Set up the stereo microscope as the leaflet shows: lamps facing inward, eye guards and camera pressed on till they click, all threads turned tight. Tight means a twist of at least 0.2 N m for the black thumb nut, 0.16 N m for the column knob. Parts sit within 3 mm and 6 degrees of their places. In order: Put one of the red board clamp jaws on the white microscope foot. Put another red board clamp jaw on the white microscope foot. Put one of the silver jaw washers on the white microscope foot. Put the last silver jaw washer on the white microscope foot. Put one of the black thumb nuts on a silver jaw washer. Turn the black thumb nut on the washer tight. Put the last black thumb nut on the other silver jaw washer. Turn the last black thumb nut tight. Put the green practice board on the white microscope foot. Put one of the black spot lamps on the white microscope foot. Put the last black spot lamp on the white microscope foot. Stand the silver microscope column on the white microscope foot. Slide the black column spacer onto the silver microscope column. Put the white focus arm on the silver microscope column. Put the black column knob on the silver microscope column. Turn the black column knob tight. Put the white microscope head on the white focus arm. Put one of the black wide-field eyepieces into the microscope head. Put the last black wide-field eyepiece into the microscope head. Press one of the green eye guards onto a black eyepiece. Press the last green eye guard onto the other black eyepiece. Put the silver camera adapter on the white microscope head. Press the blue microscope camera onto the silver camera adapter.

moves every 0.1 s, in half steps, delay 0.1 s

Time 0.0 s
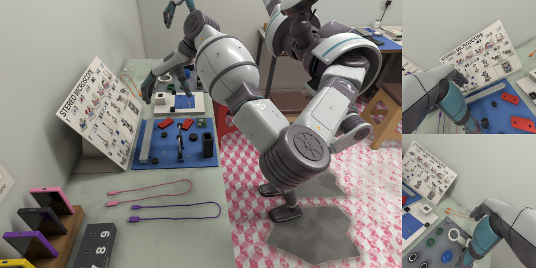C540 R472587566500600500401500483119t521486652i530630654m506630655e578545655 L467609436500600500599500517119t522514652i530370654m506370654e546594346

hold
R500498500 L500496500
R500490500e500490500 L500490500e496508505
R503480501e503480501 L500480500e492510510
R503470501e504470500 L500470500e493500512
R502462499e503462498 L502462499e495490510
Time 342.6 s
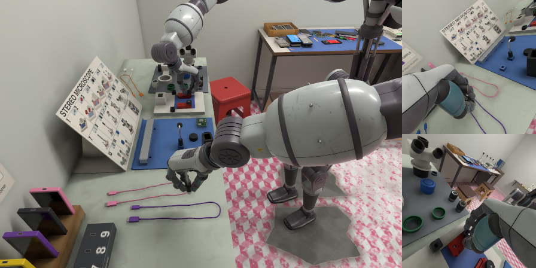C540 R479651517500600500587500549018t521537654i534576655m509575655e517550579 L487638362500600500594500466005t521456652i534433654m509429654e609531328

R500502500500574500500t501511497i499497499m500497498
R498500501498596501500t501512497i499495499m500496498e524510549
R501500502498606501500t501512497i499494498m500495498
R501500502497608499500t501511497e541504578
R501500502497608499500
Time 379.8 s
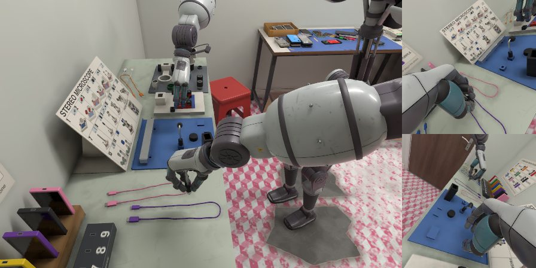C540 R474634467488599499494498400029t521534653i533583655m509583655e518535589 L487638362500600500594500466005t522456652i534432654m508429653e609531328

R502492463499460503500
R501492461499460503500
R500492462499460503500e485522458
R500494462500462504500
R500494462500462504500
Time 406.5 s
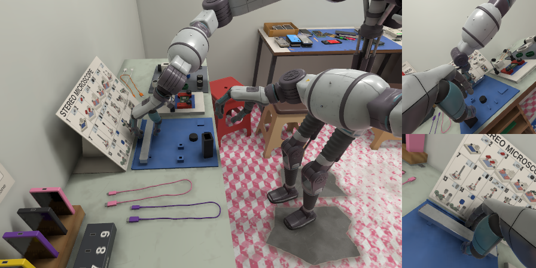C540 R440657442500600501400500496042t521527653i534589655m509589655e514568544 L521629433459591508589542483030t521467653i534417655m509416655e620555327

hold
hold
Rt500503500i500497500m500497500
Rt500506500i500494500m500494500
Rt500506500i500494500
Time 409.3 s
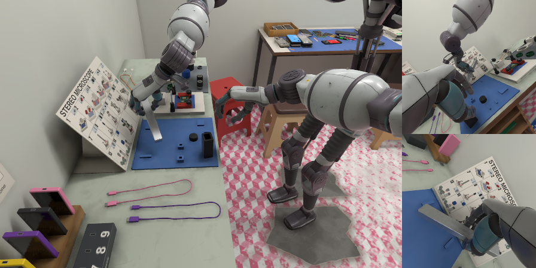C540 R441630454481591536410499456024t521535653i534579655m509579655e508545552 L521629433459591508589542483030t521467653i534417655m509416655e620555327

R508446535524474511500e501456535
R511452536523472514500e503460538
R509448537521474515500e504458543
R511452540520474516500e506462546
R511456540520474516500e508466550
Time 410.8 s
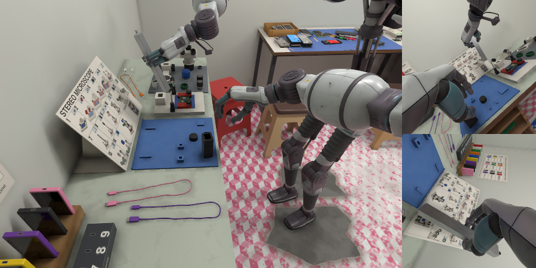C540 R446595488416541534462499407024t521535653i535579655m509579655e522524596 L521629433459591508589542483030t521467653i534417655m509416655e620555327

R508508561506474525500e557524582
R509532558506474525500e555536572
R506546546506472527500t504532488i497483494e546544554
R503556534503472527500e534548535
R501560521503476524500e519546519
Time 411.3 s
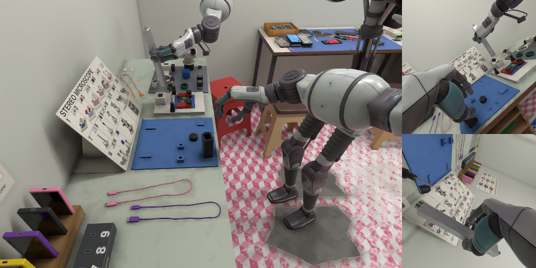C540 R447598502403518514486500401024t522535653i535579655m509579655e536531615 L521629433459591508589542483030t521467653i534417655m509416655e620555327

R500552512501480521500e509538506
R500538504501484516500
R501526502500488512500
R501516502500492507500
R501510502
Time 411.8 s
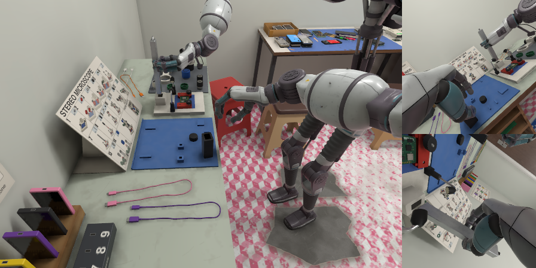C540 R447609504400501497503500400024t523535653i534579655m509579655e539540617 L520629433459591508589542483030t521467653i534417655m509416655e620555327

R500502500
hold
hold
R502502499502500499500
R502506499502502496500
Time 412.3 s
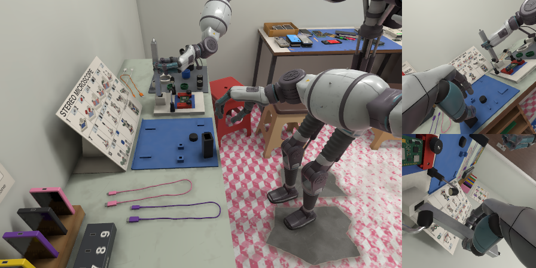C540 R447611505400500496504500400024t523535653i534579655m509579655e539541617 L521629433459591508589542483030t521467653i534417655m509416655e620555327

R502504499502502496500
R501502497501502497500
R502504499
R502508499t502531489
R500512500
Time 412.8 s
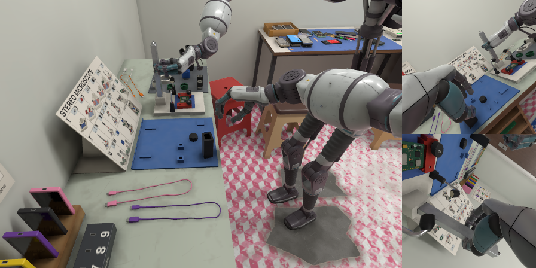C540 R448613504400502497503501400024t523535653i534579655m509579655e538541617 L521629433459591508589542483030t521467653i534417655m509416655e620555327

R500512500
R501512502
hold
hold
hold
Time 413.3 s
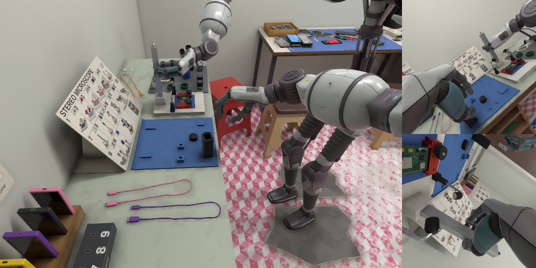C540 R448615504400502497503501400024t522535653i534579655m509579655e538542616 L521629433459591508589542483030t521467653i534417655m509416655e620555327

R501512502
R500524500
R500532500e490510485
R500528500
R500522500
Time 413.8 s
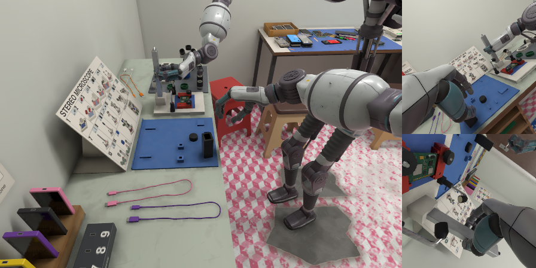C540 R447620504400502497503501400024t522535653i534579655m509579655e537544614 L521629433459591508589542483030t521467653i534417655m509416655e620555327

R503522501502502499500
hold
hold
hold
hold
R501504502t502524493i498487496m500489496
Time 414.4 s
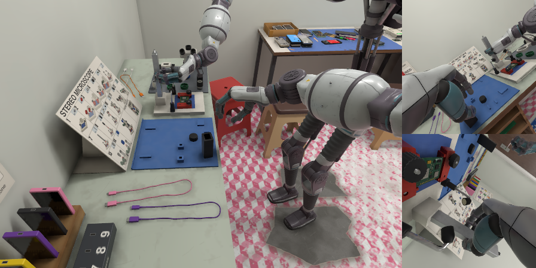C540 R447622504400502497503502400024t522535653i534579655m509579655e536545613 L521629433459591508589542483030t521467653i534417655m509416655e620555327

R501500502t500508498i499496499m500496499
Rt500499500i500501500m500501500
hold
Ri500501500m500501500
Rt500500499m500501500
Rt500498500i500503500m500503500
Rt500494500i500507500m500507500
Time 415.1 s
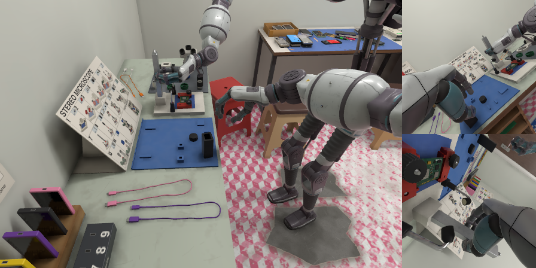C540 R448622504400503497503502400029t522532653i534582655m509582655e536545613 L521629433459591508589542483030t521467653i534417655m509416655e620555327

Rt500493500i500509499m500508499
Rt500496500i500505499
Ri500502500m500502500
R503500501
R522498500
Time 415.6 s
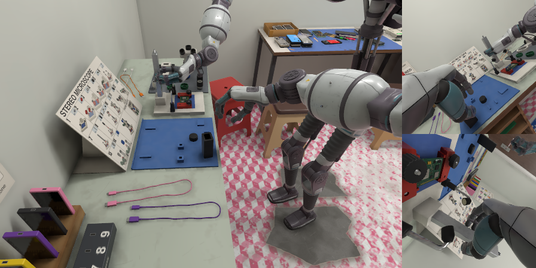C540 R448622504400503497503502400043t521526653i534590655m509590655e536545613 L521629433459591508589542483030t521467653i534417655m509416655e620555327

R542498502
R553500502e511498514
R550498501
R531498499
hold
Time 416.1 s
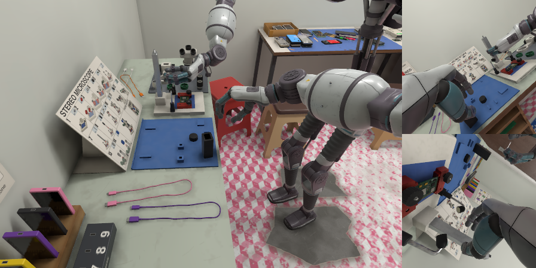C540 R459622505400503497503502400043t521526653i534590655m509589655e539545617 L521629433459591508589542483030t521467653i534417655m509416655e620555327

hold
hold
R513496506500504493500 L495488496506498494500t500502500i500498500m500498500
R527488513499508484500 L489478490513498487500t500506500i500494500m500495500
R539482525499512477500 L479476482520496483500t500508500i500492500m500492500
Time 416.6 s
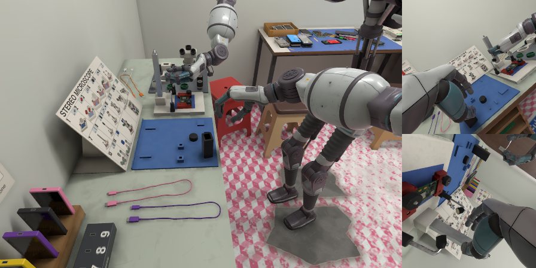C540 R460622506400506499501502400043t521526653i534590655m509589655e539545617 L520628433461592510590540485032t521468653i534416655m509415655e620554327

R546484535499514469500 L472484475525494479500
R544486543498516468500e539466542 L467490471528492480500
R536486548497516466500e540462541 L465494470528492480500
R526490555496516467500 L466502469529492482500
R519492559496518467500 L466504469529490482500
